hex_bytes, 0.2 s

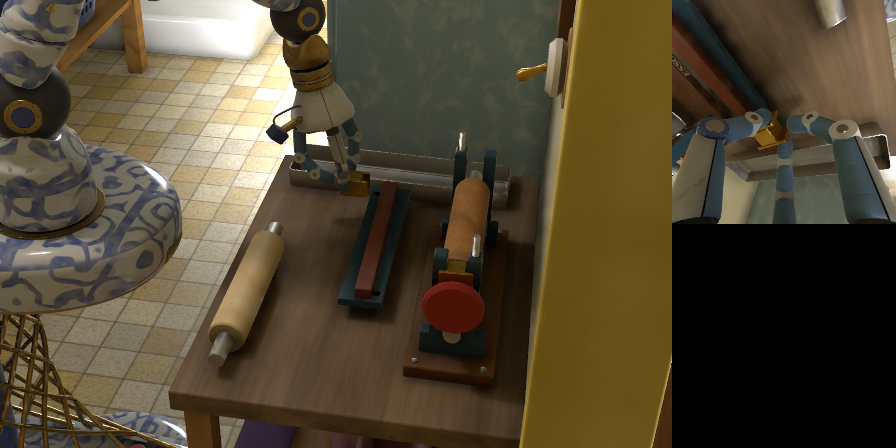R -1 753 1283, 21 98 -4, -31 11 95, 23, tips 0 -24 147, 11 6 142, -19 12 147. Base. Camera 840, 0 55 84, 100 0 0

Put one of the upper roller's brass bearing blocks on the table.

8AB88791480E7EA7FEF0E800800800800800800800800800800800800
